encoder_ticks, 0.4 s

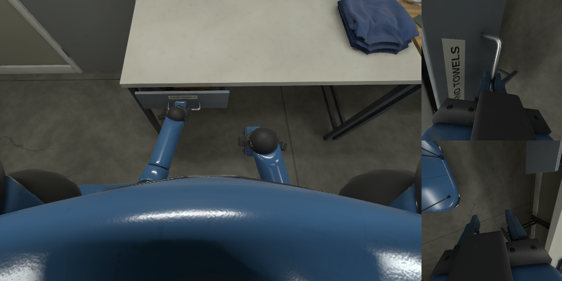R joints -22 -21 140 -8 -101 -70, 341 -140 851, 34 0 -94, 94 0 34, 59. L joints -13 2 85 -10 -51 -73, 574 133 700, 61 0 -80, -80 -1 -61, 12. Torso joints 625. Base. Head 0 69. Camera 85 0 1525, 36 0 -93, 0 -100 0
1796,1809,3644,1962,903,1247,59,1902,2076,3016,1938,1463,1219,12,625,0,0,2048,2047,2831

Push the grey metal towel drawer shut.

1797,1810,3644,1962,903,1246,59,1904,2095,2993,1935,1467,1216,0,625,0,0,2048,2047,2831
